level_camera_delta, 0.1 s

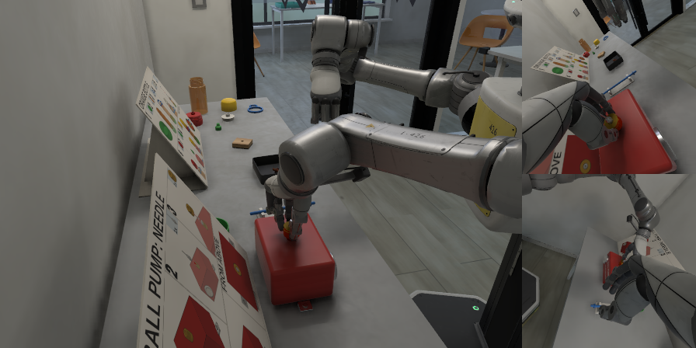R 151 343 825, 0 100 1, -17 1 -98, 30, tips 15 27 134, 26 73 135, 7 74 136, -11 44 71. L 43 434 572, -2 100 1, 30 1 -95, 22, tips 15 -31 134, 25 -72 136, 6 -67 135, -11 -46 60. Base. Camera 546, -1 48 88, 100 3 0

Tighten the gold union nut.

R501499500500500500501t500500500i500500500m500500500r500500500 L505499502500506499485t499472489i498520493m501510495r500501501 B500500500
